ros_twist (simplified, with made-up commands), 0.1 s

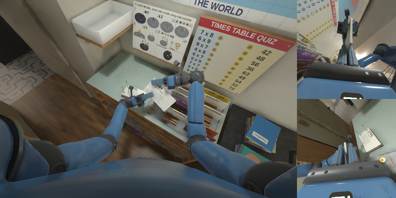R 548 10 276, 13 91 -39, 71 -36 -61, 18. L 502 20 218, 6 -83 56, -70 36 61, 9. Base. Camera 99 6 821, 52 4 -85, 8 -100 0

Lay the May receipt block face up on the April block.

right_twist: {linear: {x: 0.000, y: 0.000, z: 0.000}, angular: {x: 0.00, y: 0.00, z: 0.00}}
right_gripper: {position: 0.028}
left_twist: {linear: {x: 0.000, y: 0.000, z: 0.000}, angular: {x: 0.00, y: 0.00, z: 0.00}}
left_gripper: {position: 0.000}
cmd_vel: {linear: {x: 0.000, y: 0.000}, angular: {z: 0.00}}
